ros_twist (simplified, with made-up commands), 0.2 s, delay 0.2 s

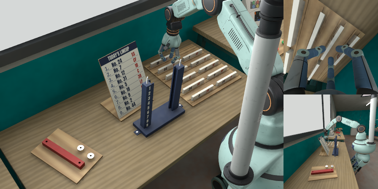R 585 -134 70, 0 1 -100, 100 -1 0, 32, tips 0 -24 147, 21 12 147, -21 12 147. Base. Camera -317 796 1036, 55 -47 -69, -62 -78 3

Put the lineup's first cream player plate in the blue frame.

twist: {linear: {x: -0.001, y: -0.004, z: -0.001}, angular: {x: 0.00, y: 0.00, z: 0.00}}
gripper: {position: 0.033}
thumb: {thumb_x: 0.000, thumb_y: 0.000, thumb_z: 0.000}
index: {index_x: 0.000, index_y: 0.000, index_z: 0.000}
middle: {middle_x: 0.000, middle_y: 0.000, middle_z: 0.000}
cmd_vel: {linear: {x: 0.000, y: 0.000}, angular: {z: 0.00}}
